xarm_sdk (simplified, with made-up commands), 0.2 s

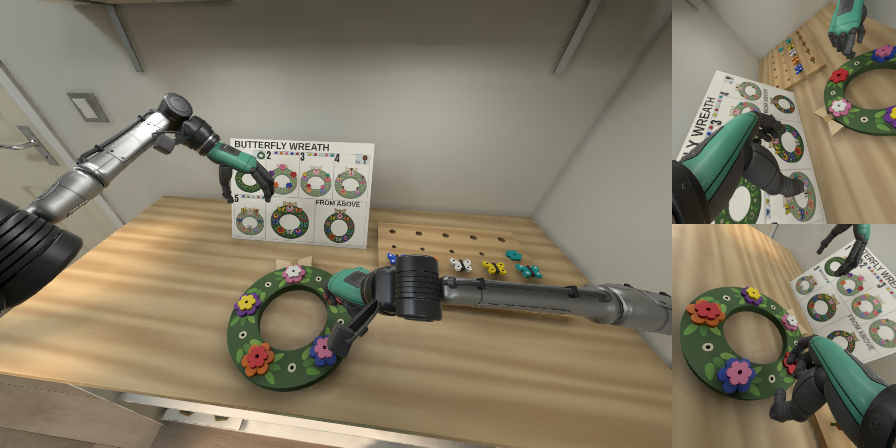R 378 5 66, 0 3 -100, 75 66 2, 25, tips 16 19 107, 16 74 108, 7 43 74, -10 40 66, -22 39 59. L 620 251 177, 0 0 -100, -14 99 0, 78, tips 15 0 124, 21 -93 125, 4 -93 125, -12 -93 122, -27 -91 108. Base. Head 3 32. Camera 147 5 482, 78 4 -63, 5 -100 -1
right.set_servo_cartesian([377.6, 4.9, 65.9, 178.8, -1.0, 131.7])
right.set_gripper_position(218)
right.move_thumb(15.9, 19.1, 106.5)
right.move_index(16.3, 74.2, 108.1)
right.move_middle(6.6, 43.2, 73.6)
right.move_ring(-9.8, 40.3, 65.8)
right.move_little(-21.6, 38.9, 59.3)
left.set_servo_cartesian([619.7, 251.1, 177.4, -180.0, 0.2, -171.7])
left.set_gripper_position(688)
left.move_thumb(15.2, -0.2, 124.3)
left.move_index(20.8, -93.2, 125.4)
left.move_middle(3.6, -92.8, 125.3)
left.move_ring(-12.4, -93.2, 121.9)
left.move_little(-26.7, -91.3, 108.3)
base.move(0.0, 0.0, 0.0)
head.move(2.9, 31.5)

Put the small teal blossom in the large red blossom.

right.set_servo_cartesian([394.7, -31.5, 65.5, 179.1, -0.6, 122.2])
right.set_gripper_position(219)
right.move_thumb(15.9, 19.1, 106.6)
right.move_index(16.1, 74.3, 108.1)
right.move_middle(6.6, 43.2, 73.7)
right.move_ring(-9.9, 40.1, 65.0)
right.move_little(-21.4, 38.9, 59.4)
left.set_servo_cartesian([619.9, 251.1, 177.5, -180.0, 0.3, -171.8])
left.set_gripper_position(690)
left.move_thumb(15.2, 0.2, 124.4)
left.move_index(20.7, -93.2, 125.0)
left.move_middle(3.7, -92.8, 125.2)
left.move_ring(-12.4, -93.4, 121.9)
left.move_little(-27.4, -94.7, 106.6)
base.move(-0.1, 0.1, 0.0)
